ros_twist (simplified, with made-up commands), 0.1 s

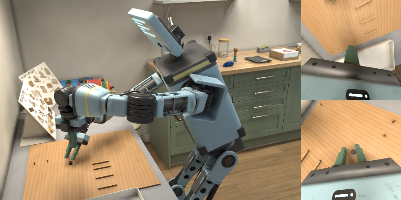R 640 111 869, 39 54 -74, 81 -59 0, 29. L 584 293 1034, 0 0 -100, -88 47 0, 0. Base. Camera 398 1382 1620, -11 -93 -36, -99 13 -4

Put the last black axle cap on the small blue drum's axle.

right_twist: {linear: {x: 0.005, y: -0.020, z: -0.061}, angular: {x: 0.00, y: 0.00, z: 0.00}}
right_gripper: {position: 0.029}
left_twist: {linear: {x: 0.000, y: 0.000, z: 0.000}, angular: {x: 0.00, y: 0.00, z: 0.00}}
left_gripper: {position: 0.000}
cmd_vel: {linear: {x: 0.000, y: 0.000}, angular: {z: 0.00}}
